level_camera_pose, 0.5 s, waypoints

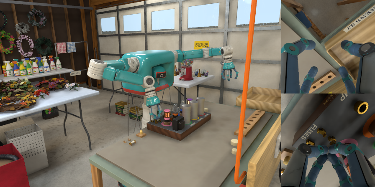R 80 459 1116, 24 95 -22, 71 -33 -63, 4, tips 0 -10 121, 10 0 120, 0 8 120, -10 0 120. L 675 338 1564, 20 98 2, 55 -13 83, 63, tips 0 38 123, 38 0 123, 0 -38 123, -39 0 123. Base. Camera 546, -1 27 96, 100 4 0
R520615529524595478571467437004t500500500i500500500m500500500r500500500 L669585641520598502555487583063t500500500i500500500m500500500r500500500 B500500500

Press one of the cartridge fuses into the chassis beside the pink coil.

R520618529524595478571467437017t500494502i507500504m500508504r492500504 L669584641520598502555487583064i499500500m500499500
